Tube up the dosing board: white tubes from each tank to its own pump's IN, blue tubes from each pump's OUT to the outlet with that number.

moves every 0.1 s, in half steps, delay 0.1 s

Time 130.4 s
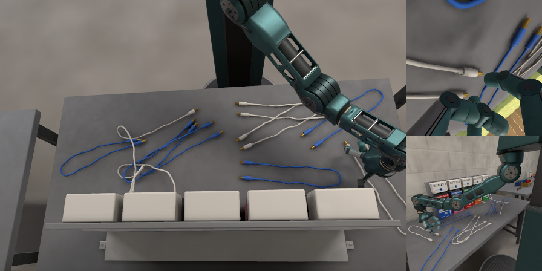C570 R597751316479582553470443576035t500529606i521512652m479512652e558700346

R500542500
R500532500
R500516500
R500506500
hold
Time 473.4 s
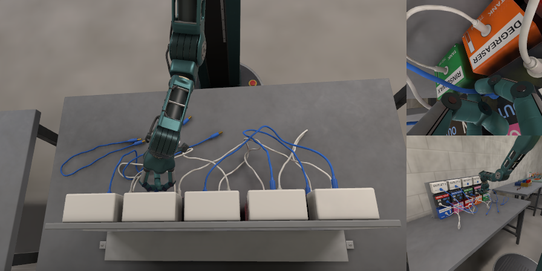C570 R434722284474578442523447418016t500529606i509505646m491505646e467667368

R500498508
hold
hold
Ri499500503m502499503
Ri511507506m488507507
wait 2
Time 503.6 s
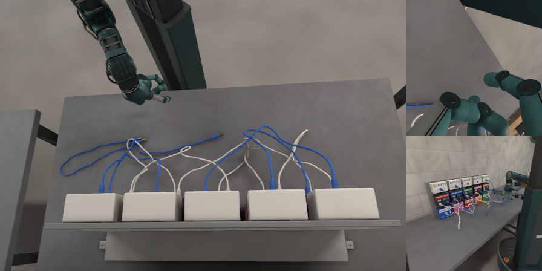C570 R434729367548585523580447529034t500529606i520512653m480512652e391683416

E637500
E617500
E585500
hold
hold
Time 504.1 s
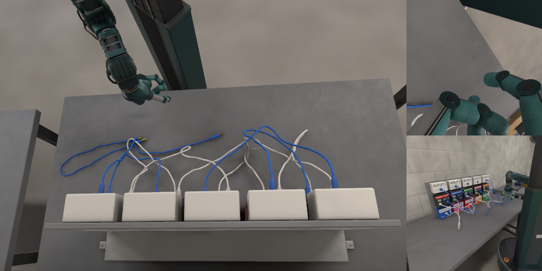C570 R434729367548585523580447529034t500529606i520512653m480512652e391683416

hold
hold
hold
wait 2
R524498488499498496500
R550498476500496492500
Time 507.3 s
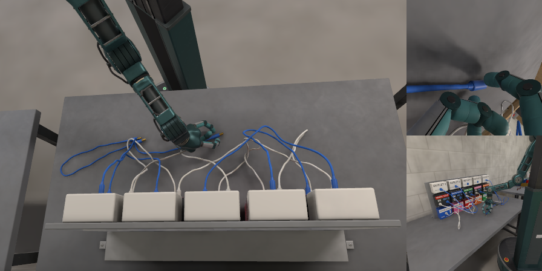C570 R475759335563573525568432526034t500529606i520512653m480512652e415681376

hold
hold
hold
Ri484491496m517490496
Ri482489494m518490495
Ri482490493m518490493
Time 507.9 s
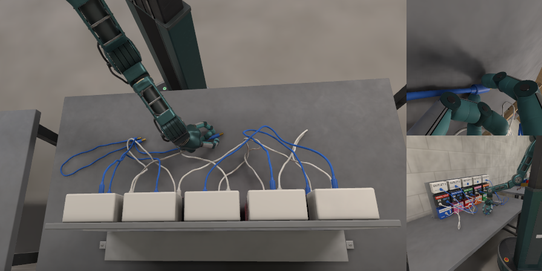C570 R475760335564573524568432527022t500529606i513508652m488507651e415681376

Ri480489490m519489490
Ri480488488m520489489
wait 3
R499504502
hold
hold
R499488502
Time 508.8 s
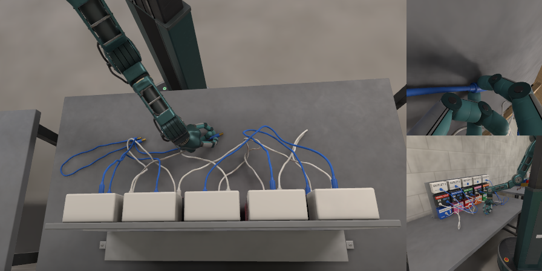C570 R475759335564573524568432527021t500529606i512507652m489506652e415681376

R499470502
R502444501
R500430500
R500432500
R500448500
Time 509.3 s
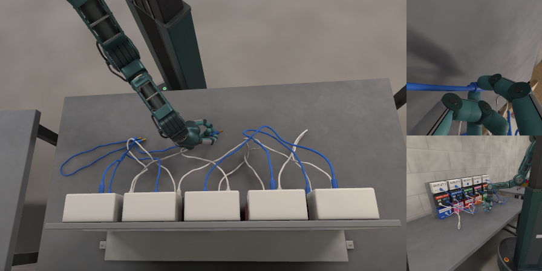C570 R475750335563574524569432527021t500529606i512507652m489506652e414682379

R500470500
hold
hold
hold
R497488495503512495500
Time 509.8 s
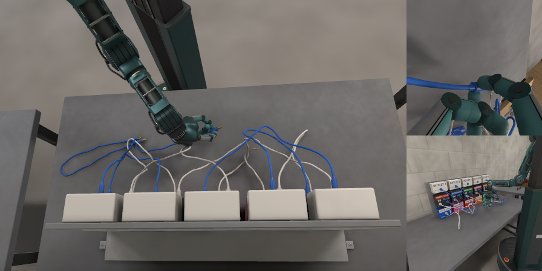C570 R475742335563573524568432527021t500529606i512507652m489506652e413682380

R494476492507528489500
R490464491512542485500
R486456490515550483500
R483446485517556482500
R484442483520562478500
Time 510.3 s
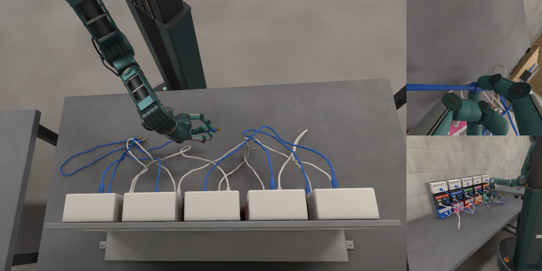C570 R473732332577563505563423494021t500529606i512507652m489506652e407684386

R484440481522562479500
R485440479522562479500
R486438476524560479500
R488440474526560478500
R489438470528560478500
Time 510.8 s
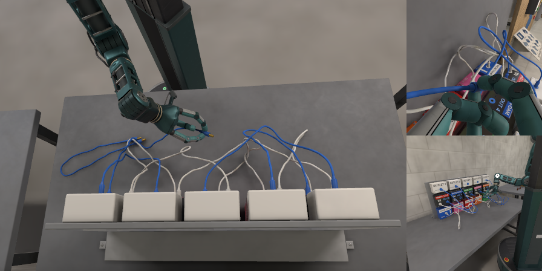C570 R469718326582551475536419454021t500529606i512507652m489506652e403685392

R490438466529558477500
R492438461531558477500
R495438455531556477500
R499438448533554476500
R503440443533550476500
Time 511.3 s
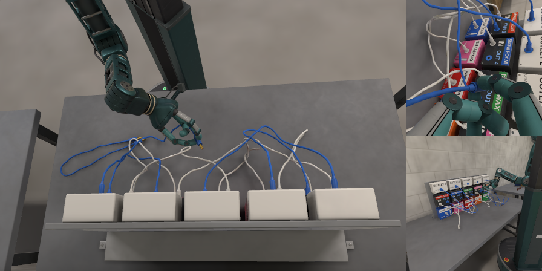C570 R467700314570547446484436425021t500529606i512507652m489506652e403685390

R507446434531544477500
R512454429528538478500
R518466430521528483500
R523476436515518490500
R523488450507508496500
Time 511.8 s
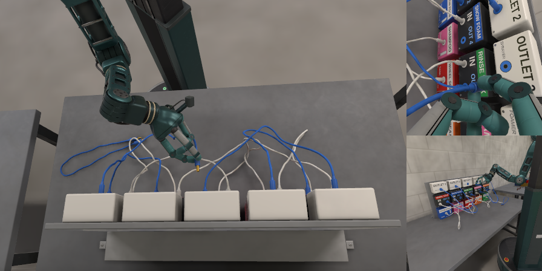C570 R470689297560550437453458422021t500529606i512507652m489506652e408682376

R518496461
R509500480
hold
hold
R499500502
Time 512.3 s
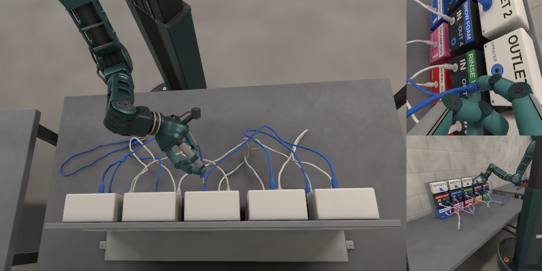C570 R473689291559550437452459423021t500529606i512507652m489506652e410680371

hold
hold
R510500494498502499500
R524498486496504499500
R534498482496506499500
R536498481496506501500
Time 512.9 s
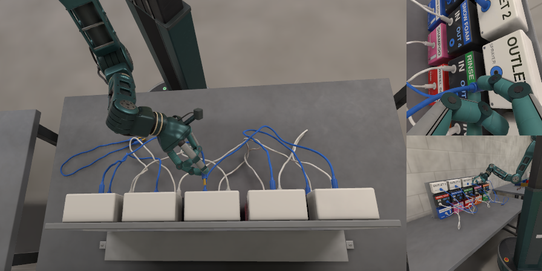C570 R476689290558548435450458424021t500529606i512507652m489506652e412680370

R526498486
R512498493
hold
hold
hold
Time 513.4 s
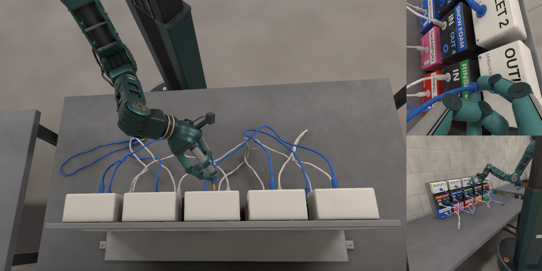C570 R480688287557548433449457426021t500529606i512507652m489506653e413679368

hold
R499502496500502500500
R500502494498504499500
R498502491
R500500492
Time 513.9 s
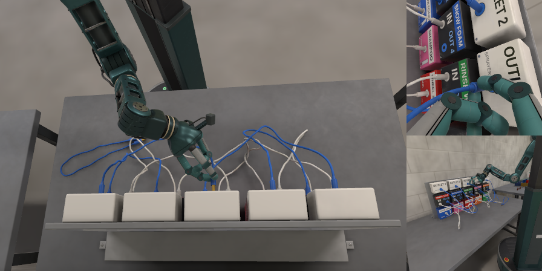C570 R480689286556547432448456427021t500529606i512507652m489506653e413679369

R499498489
R501498490
R501500490
R500500492
hold
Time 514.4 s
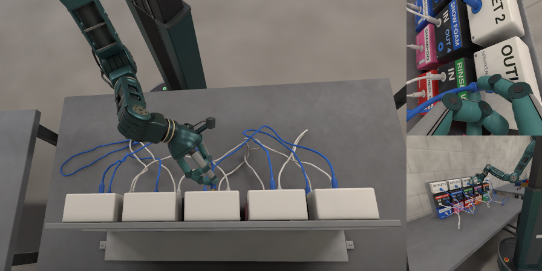C570 R480689284556547431447456427021t500529606i512507652m489506652e414678367

hold
R500500500
hold
R501500498
R500500494
R499500487
